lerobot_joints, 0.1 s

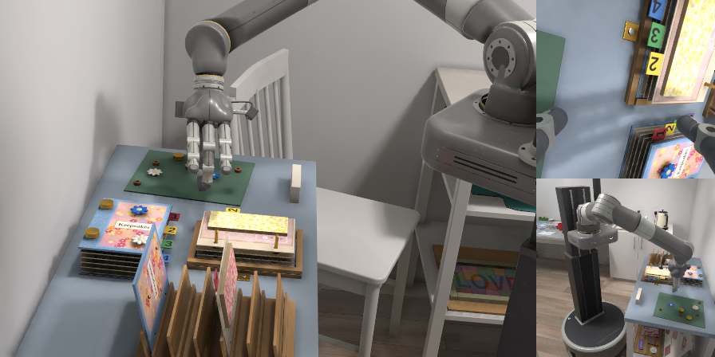R joints 22 73 58 88 -52 67 -116, 559 256 84, -33 38 -87, -60 62 50, 113, tips 0 -73 176, 30 125 157, 0 64 178, -30 125 157. Torso joints 830. Base. Camera -428 1441 866, 51 -73 -45, -79 -60 7
{"j1.pos": 22.4, "j2.pos": 73.2, "j3.pos": 57.7, "j4.pos": 88.0, "j5.pos": -52.4, "j6.pos": 67.3, "j7.pos": -115.6, "grip.pos": 74, "thumb_x.pos": 0.0, "thumb_y.pos": -72.6, "thumb_z.pos": 175.9, "index_x.pos": 30.3, "index_y.pos": 124.7, "index_z.pos": 156.8, "middle_x.pos": 0.0, "middle_y.pos": 64.1, "middle_z.pos": 177.6, "ring_x.pos": -30.3, "ring_y.pos": 124.7, "ring_z.pos": 156.8, "t1.pos": 830.4, "forward.pos": 0.0, "left.pos": 0.0, "turn_left.pos": 0.0}

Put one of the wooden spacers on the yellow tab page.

{"j1.pos": 18.6, "j2.pos": 72.7, "j3.pos": 56.0, "j4.pos": 83.0, "j5.pos": -54.5, "j6.pos": 69.7, "j7.pos": -118.2, "grip.pos": 62, "thumb_x.pos": 0.0, "thumb_y.pos": -64.6, "thumb_z.pos": 175.9, "index_x.pos": 30.3, "index_y.pos": 124.8, "index_z.pos": 156.7, "middle_x.pos": 0.0, "middle_y.pos": 51.1, "middle_z.pos": 177.6, "ring_x.pos": -30.3, "ring_y.pos": 125.2, "ring_z.pos": 157.2, "t1.pos": 830.4, "forward.pos": 0.2, "left.pos": 0.0, "turn_left.pos": 0.0}
